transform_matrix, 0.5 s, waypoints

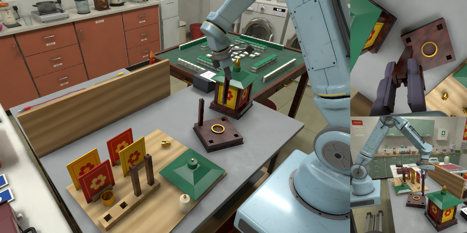R 494 -136 254, -20 -28 -94, -82 58 0, 15. Base. Camera 32 543 665, 60 -53 -60, -67 -74 -2
matrix: -0.543 -0.817 -0.195 0.494 -0.766 0.577 -0.284 -0.136 0.345 -0.005 -0.939 0.254; gripper: 0.015
base: 0.000 0.000 0.000

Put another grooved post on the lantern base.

matrix: -0.385 -0.913 -0.139 0.497 -0.856 0.409 -0.316 -0.151 0.345 -0.003 -0.939 0.181; gripper: 0.000
